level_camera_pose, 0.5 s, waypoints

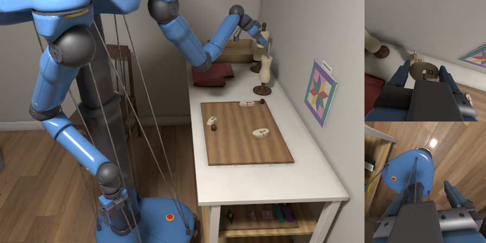R -279 951 711, 0 100 0, -71 0 -70, 94. L 413 556 1490, 70 71 11, 16 0 -99, 75. Base. Camera 1683, -1 58 81, 100 3 0
R430738428500600500429500430094 L603639622570571511516500401075 B500500500

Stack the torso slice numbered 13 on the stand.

L616637633570571506509500400073
